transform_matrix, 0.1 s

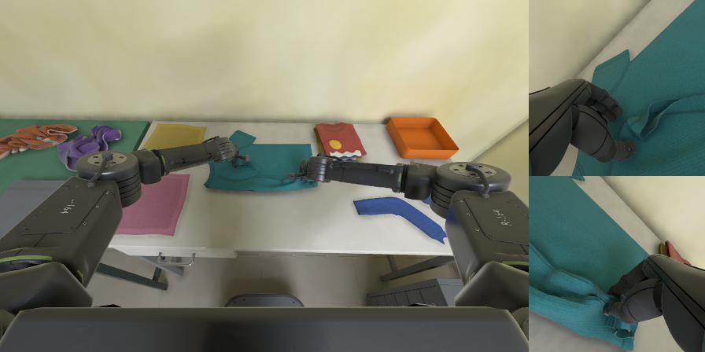R 563 -148 810, -1 0 -100, 100 -3 -1, 0, tips 13 32 105, 20 44 106, 4 45 106, -11 42 103, -24 42 92. L 649 117 806, 3 0 -100, -100 2 -3, 36, tips 13 -15 104, 18 -63 105, 4 -63 105, -10 -64 102, -24 -66 92. Base. Head 0 54. Camera 128 0 1431, 58 0 -81, 0 -100 0
right matrix: 0.026 1.000 -0.006 0.563 1.000 -0.026 0.001 -0.148 0.000 -0.006 -1.000 0.810; gripper: 0.000; thumb: 0.013 0.032 0.105; index: 0.020 0.044 0.106; middle: 0.004 0.045 0.106; ring: -0.011 0.042 0.103; little: -0.024 0.042 0.092
left matrix: -0.022 -0.999 0.030 0.649 -1.000 0.022 0.000 0.117 -0.001 -0.030 -1.000 0.806; gripper: 0.036; thumb: 0.013 -0.015 0.104; index: 0.018 -0.063 0.105; middle: 0.004 -0.063 0.105; ring: -0.010 -0.064 0.102; little: -0.024 -0.066 0.092
base: 0.000 0.000 0.000
head: -0.002 0.948

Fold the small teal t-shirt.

right matrix: 0.024 1.000 -0.006 0.567 1.000 -0.024 0.002 -0.148 0.002 -0.006 -1.000 0.810; gripper: 0.029; thumb: 0.012 0.015 0.104; index: 0.018 0.063 0.106; middle: 0.003 0.063 0.105; ring: -0.011 0.061 0.103; little: -0.023 0.063 0.092
left matrix: -0.027 -0.994 0.107 0.647 -1.000 0.027 0.000 0.104 -0.002 -0.107 -0.994 0.807; thumb: 0.013 -0.015 0.105; middle: 0.004 -0.064 0.106; ring: -0.010 -0.063 0.102
